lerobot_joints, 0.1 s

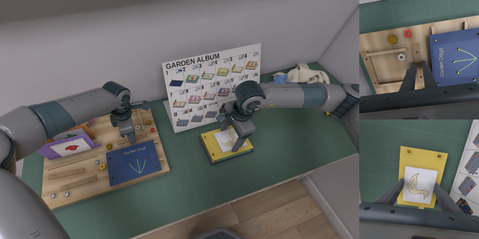R joints 76 36 -79 117 -99 98 -11, 526 -142 846, 0 0 -100, 100 1 0, 89. L joints 106 32 -126 90 105 -64 141, 661 231 830, 0 0 -100, -100 -1 0, 19. Torso joints 630. Base. Camera 232 176 1522, 54 -19 -82, -32 -95 1
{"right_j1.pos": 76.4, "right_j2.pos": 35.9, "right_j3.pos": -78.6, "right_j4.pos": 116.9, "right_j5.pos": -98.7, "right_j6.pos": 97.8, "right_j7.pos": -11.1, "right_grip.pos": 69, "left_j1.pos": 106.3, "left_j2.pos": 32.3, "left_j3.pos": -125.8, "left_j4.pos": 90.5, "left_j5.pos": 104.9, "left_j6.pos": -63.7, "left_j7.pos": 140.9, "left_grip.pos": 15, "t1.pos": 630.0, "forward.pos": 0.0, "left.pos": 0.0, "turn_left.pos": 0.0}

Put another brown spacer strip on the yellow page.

{"right_j1.pos": 75.9, "right_j2.pos": 35.7, "right_j3.pos": -79.0, "right_j4.pos": 116.7, "right_j5.pos": -99.4, "right_j6.pos": 97.6, "right_j7.pos": -10.8, "right_grip.pos": 55, "left_j1.pos": 106.4, "left_j2.pos": 32.3, "left_j3.pos": -125.8, "left_j4.pos": 90.5, "left_j5.pos": 104.8, "left_j6.pos": -63.7, "left_j7.pos": 141.0, "left_grip.pos": 0, "t1.pos": 630.0, "forward.pos": 0.1, "left.pos": 0.1, "turn_left.pos": 0.0}
